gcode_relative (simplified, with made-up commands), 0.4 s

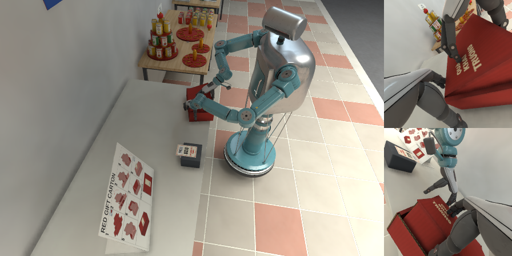R 477 49 894, 13 4 -99, 95 26 14, 89, tips 15 -8 123, 21 96 125, 4 96 125. L 575 136 854, 0 0 -100, -51 86 0, 94, tips 15 8 124, 22 -102 126, 4 -101 125. Base. Camera 652 1204 1912, -6 -66 -75, -100 4 4

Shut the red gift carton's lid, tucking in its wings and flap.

T1 G91 G1 X-7.8 Y-1.7 Z-13.8 A-0.8 B2.6 C-0.1 S96.0
T1 M100 (thumb) 0.4 -3.8 -1.2
T1 M100 (index) 1.2 9.7 -3.5
T1 M100 (middle) -0.1 5.6 0.3
T2 G91 G1 X8.3 Y4.5 Z1.6 A0.0 B0.1 C0.4 S93.4
